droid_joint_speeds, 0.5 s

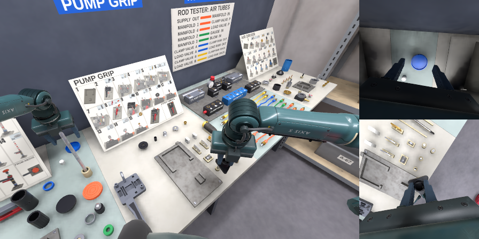R joints 65 60 -76 128 -112 92 -92, 376 -231 104, 13 -6 -99, -38 -92 0, 25. L joints 89 28 -116 47 -78 61 -147, 648 315 61, 18 5 -98, 26 -97 0, 72. Torso joints 379. Base. Camera 112 -20 536, 74 -18 -65, -23 -97 0

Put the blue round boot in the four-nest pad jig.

[-0.10, 0.54, 0.06, 0.18, 0.07, -0.19, -0.07, 0.87, -0.02, 0.00, 0.00, 0.00, -0.02, -0.04, 0.02, 0.35, 0.000, 0.000, 0.000, 0.000]
